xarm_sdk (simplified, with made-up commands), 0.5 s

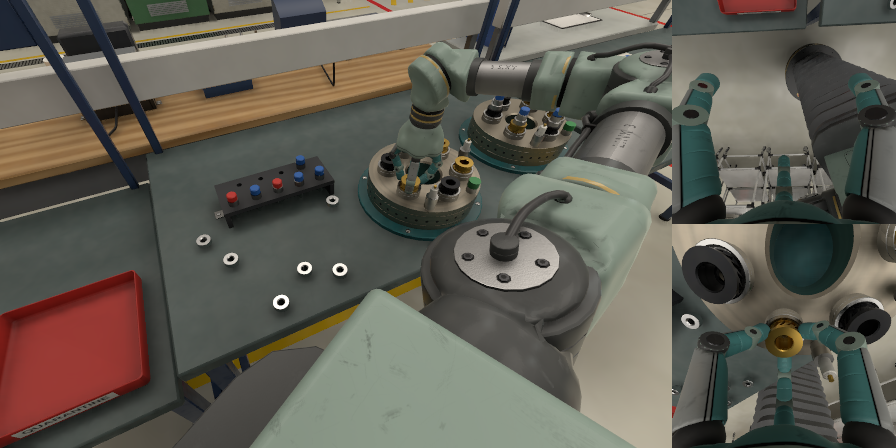R 266 -603 105, 1 0 -100, -99 17 -1, 36, tips 0 -26 146, 23 13 146, -21 13 146. L 355 126 364, 0 0 -100, 0 -100 0, 142, tips 0 82 147, 71 -41 147, -71 -41 147. Base. Head -53 49. Camera 71 -65 583, 40 -53 -75, -80 -60 0
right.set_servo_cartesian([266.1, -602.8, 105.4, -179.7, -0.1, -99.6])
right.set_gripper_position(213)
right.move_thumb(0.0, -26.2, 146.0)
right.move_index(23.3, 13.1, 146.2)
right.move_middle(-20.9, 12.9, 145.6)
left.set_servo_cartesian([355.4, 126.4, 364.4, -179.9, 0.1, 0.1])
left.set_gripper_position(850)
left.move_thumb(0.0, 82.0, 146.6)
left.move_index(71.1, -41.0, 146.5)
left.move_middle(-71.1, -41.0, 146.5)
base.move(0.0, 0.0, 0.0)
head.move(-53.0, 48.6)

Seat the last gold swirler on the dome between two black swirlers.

right.set_servo_cartesian([265.9, -603.0, 110.0, -179.7, 0.0, -99.7])
right.set_gripper_position(265)
right.move_thumb(0.0, -31.5, 146.2)
right.move_index(27.4, 15.8, 146.3)
right.move_middle(-25.0, 15.2, 145.9)
left.set_servo_cartesian([355.4, 126.5, 364.4, -179.9, 0.2, 0.1])
base.move(0.0, -0.1, 0.0)
